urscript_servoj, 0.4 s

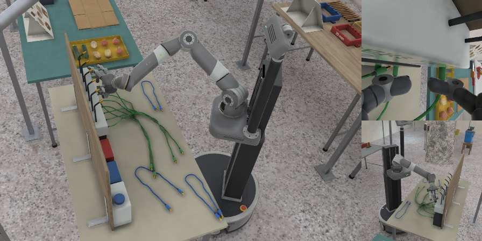R joints 31 57 61 94 80 -73 -35, 847 -5 1013, 75 -37 -55, 32 -52 79, 21, tips 0 -26 158, 30 103 172, 0 18 161, -30 103 172. Torso joints 741. Base. Camera 232 1498 2454, 5 -68 -73, -98 -17 9
servoj([0.5337, 0.9945, 1.0564, 1.6484, 1.3980, -1.2687, -0.6114])
rq_move(220)
set_thumb([0.000, -0.026, 0.158])
set_index([0.030, 0.103, 0.172])
set_middle([0.000, 0.018, 0.161])
set_ring([-0.030, 0.103, 0.172])
set_torso([0.741])
set_base([0.000, 0.000, 0.0000])

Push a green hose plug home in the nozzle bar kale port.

servoj([0.6841, 1.0180, 1.0969, 1.7810, 1.0503, -1.0450, -0.5394])
rq_move(225)
set_thumb([0.000, -0.022, 0.157])
set_index([0.030, 0.123, 0.159])
set_middle([0.000, 0.020, 0.160])
set_ring([-0.030, 0.123, 0.159])
set_base([0.000, 0.000, -0.0003])
